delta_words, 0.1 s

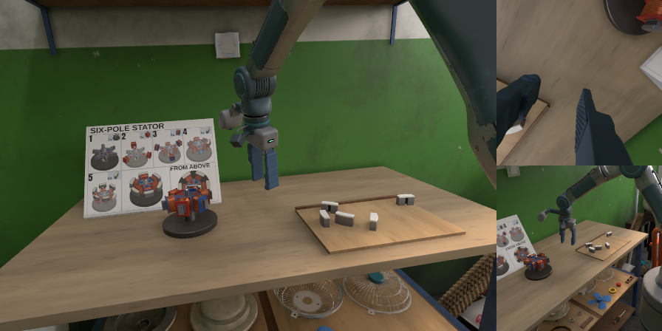R 17 218 674, 0 97 23, -51 -20 84, 50. Base. Camera 344, -1 27 96, 100 5 0

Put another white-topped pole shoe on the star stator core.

R right 31 down 3 near 8 tipnear 3 cw 8 tipright 3 B500500500
